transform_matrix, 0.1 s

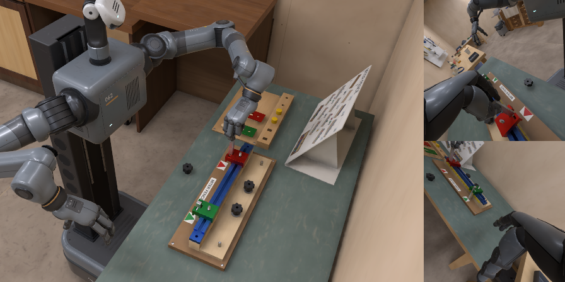R 339 -420 182, 0 0 -100, 91 42 0, 96, tips 17 -13 122, 29 106 123, 6 107 125, -18 107 121. L 483 125 173, 1 -4 -100, 12 99 -4, 6, tips 17 -35 123, 24 -57 125, 6 -57 125, -14 -43 56. Camera 907 -858 1179, -32 64 -70, 86 50 6
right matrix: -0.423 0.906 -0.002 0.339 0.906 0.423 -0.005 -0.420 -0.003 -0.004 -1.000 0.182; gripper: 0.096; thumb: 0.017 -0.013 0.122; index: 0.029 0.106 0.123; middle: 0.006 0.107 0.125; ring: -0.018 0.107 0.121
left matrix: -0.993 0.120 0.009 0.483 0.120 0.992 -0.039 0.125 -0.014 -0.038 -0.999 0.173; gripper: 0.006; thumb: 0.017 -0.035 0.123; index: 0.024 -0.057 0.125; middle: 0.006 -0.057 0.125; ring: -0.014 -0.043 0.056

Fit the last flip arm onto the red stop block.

right matrix: -0.423 0.906 -0.002 0.339 0.906 0.423 -0.004 -0.421 -0.003 -0.004 -1.000 0.182; index: 0.029 0.106 0.124
left matrix: -0.993 0.120 0.010 0.483 0.120 0.992 -0.039 0.125 -0.015 -0.037 -0.999 0.169; gripper: 0.000; thumb: 0.018 -0.046 0.120; index: 0.024 -0.051 0.123; middle: 0.006 -0.052 0.123; ring: -0.013 -0.043 0.056
